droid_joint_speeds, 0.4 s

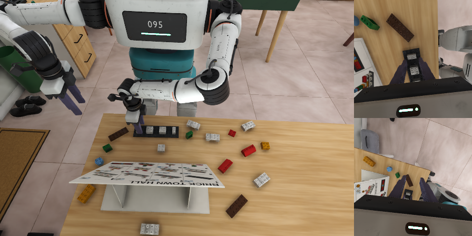R joints 100 77 -93 133 -84 93 -43, 319 -298 217, 0 0 -100, -99 -17 0, 48. L joints 83 -7 -111 97 80 -71 18, 292 -91 42, 0 0 -100, -100 -2 0, 41. Torso joints 359. Base. Camera 697 110 741, -56 -4 -83, -8 100 1

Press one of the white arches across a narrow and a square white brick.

[0.00, 0.00, 0.00, 0.00, 0.01, 0.00, 0.00, 0.62, 0.21, 0.50, -0.06, 0.66, -0.04, 0.13, -1.00, 0.68, -0.002, 0.000, 0.000, 0.000]
